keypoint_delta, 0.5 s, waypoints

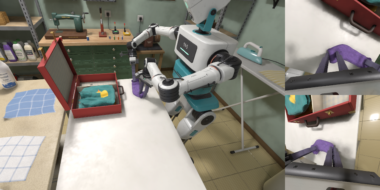R -18 642 968, 13 85 -51, -3 52 85, 4. L 48 661 823, -10 99 9, -71 -14 69, 30. Base. Camera 681, 4 63 78, 100 -7 0

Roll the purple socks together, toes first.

R500500500500502504500498496 L503500497505501494494498505
